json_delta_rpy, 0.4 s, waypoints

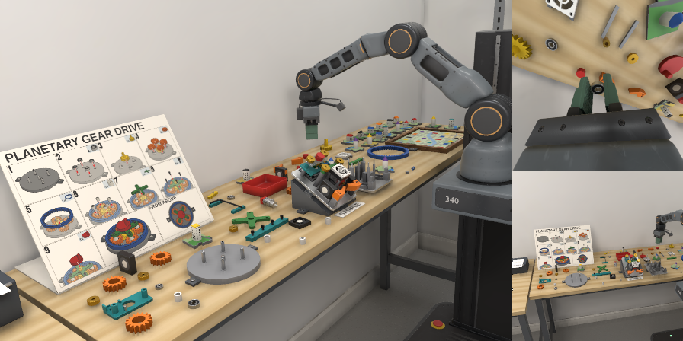R 100 -556 95, -1 0 -100, 79 61 -1, 21. Base. Camera 1433 390 482, -71 -64 -29, -66 75 -7

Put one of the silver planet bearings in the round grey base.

{"arm": {"position": {"x": 69.0, "y": 49.0, "z": 3.7}, "rotation": {"roll": 0.3, "pitch": -0.1, "yaw": 0.0}, "grip": 0.10}}
